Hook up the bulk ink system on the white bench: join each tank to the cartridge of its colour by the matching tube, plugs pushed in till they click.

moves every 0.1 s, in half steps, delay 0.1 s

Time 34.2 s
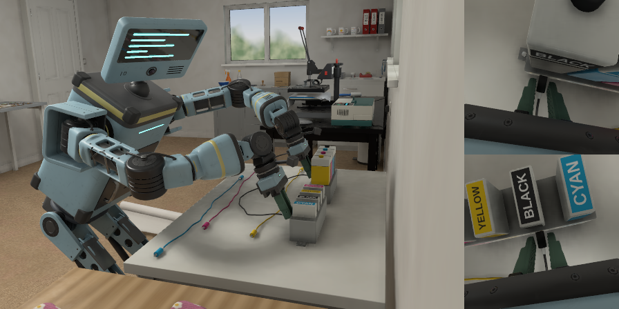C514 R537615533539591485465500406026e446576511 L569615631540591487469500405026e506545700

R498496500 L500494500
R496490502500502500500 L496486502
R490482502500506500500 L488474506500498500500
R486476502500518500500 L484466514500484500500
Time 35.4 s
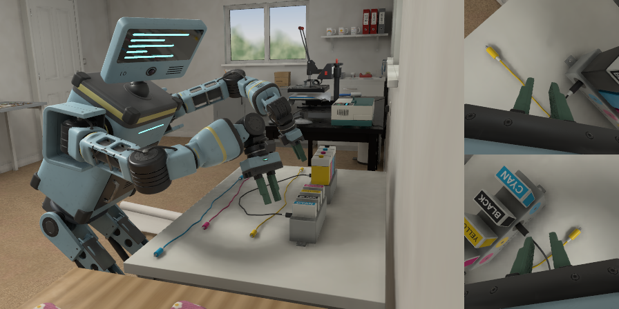C514 R524604532524591465417500444026e448572513 L563603651540591513531500405026e502535707

R462508482500548500500e494468490 L503508560500452500500
R466516482502548502500e494474492 L505512560500450500500
R468520480502548502500e496474494 L509514558500450500500
R472524480502548500500e498474496 L509518556500450502500
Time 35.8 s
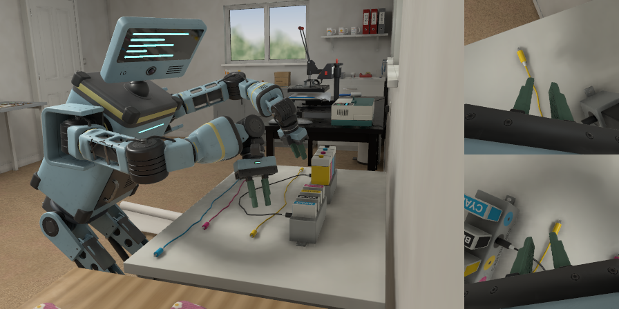C514 R516606529509591459403500478026e447566511 L564605664533591527564499423026e502538710

R478526482500546500500e500478500 L507522552500452500500
R482528486500542500500e504480504 L507524546500456500500
R486528490500538500500e508480508 L508524540500460500500
R492522494500532500500e506490508 L506522530500468500500
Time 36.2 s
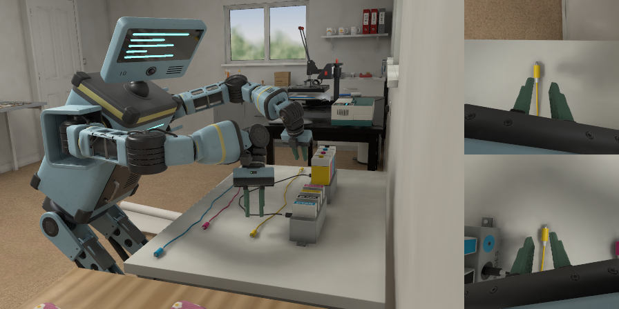C514 R512612525495590458401500511026e447561511 L566610675521591536587500451026e503541709

R494518496502526500500e508498508 L504522522502474500500
R496518498502518500500e508496508 L502522514502482500500
R498514498500508500500e504496504 L502520506500492500500
R500508500e502496502 L502510502
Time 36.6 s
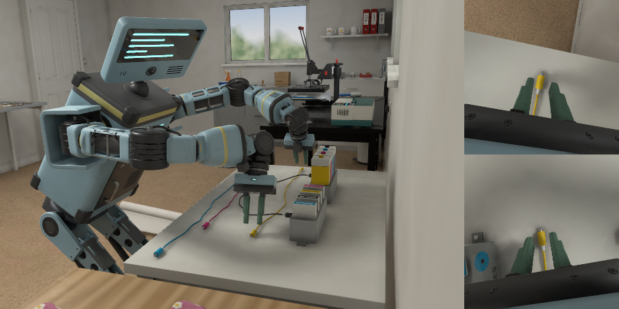C514 R511616524488591460404500528026e449559513 L567615679514591540594500467026e504544708

hold
R500498500500500500500
hold
R500502500500502500500 L500502500
R502510498500504500500 L498512500
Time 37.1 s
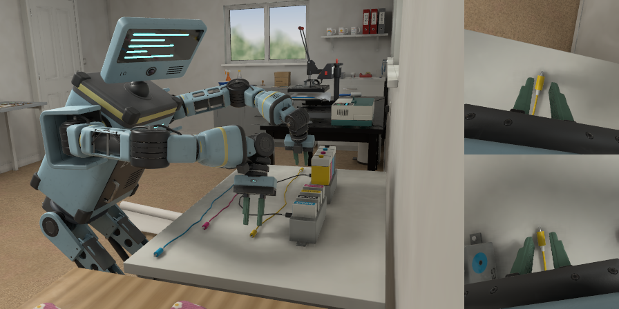C514 R511616524488591459404500529026e449559513 L567616680514591540594500467026e505545708

R502518496500508500500 L498522500500502500500
R502524496500510500500 L498526500
R502526498500508500500 L500524500500502500500
R500522500 L500520500
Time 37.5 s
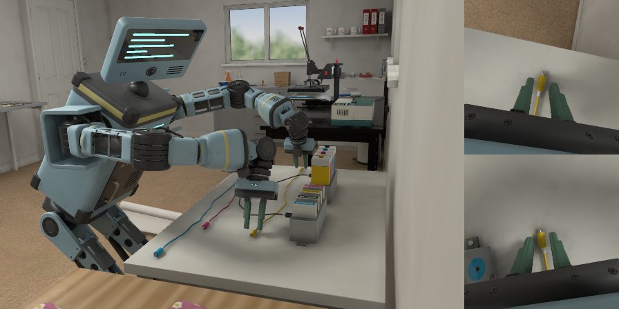C514 R511620524486591460406500534026e450561514 L566620680514591540594500466026e505547708

R500518502 L500516500
L500510500
hold
hold
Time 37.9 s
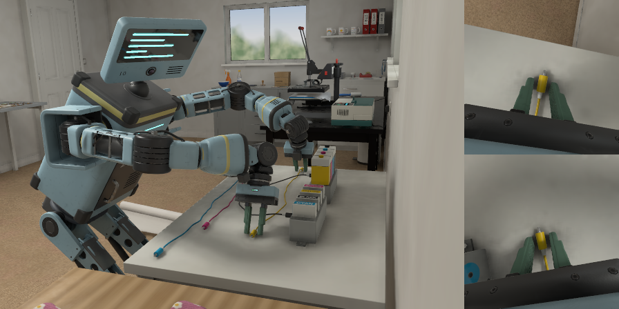C514 R511623524485590460406500535026e450562515 L566623680515591540594500466026e505548707

R500508500502500500474 L500504500500500500474
hold
hold
hold
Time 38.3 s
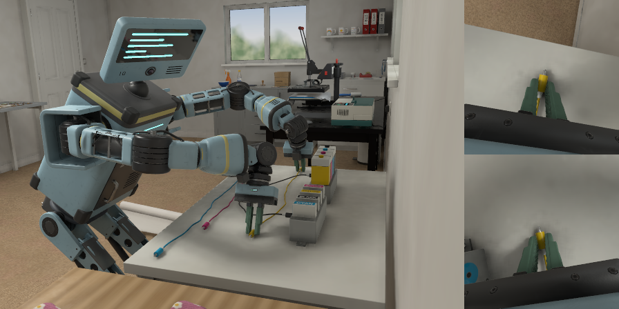C514 R510623524485591461406500535012e450562514 L566623680515591540594500466012e505548707

hold
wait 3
R492492502 L492488502
R482476506500498500500 L478468506500502500500
R472456512500486500500 L460442510500514500500
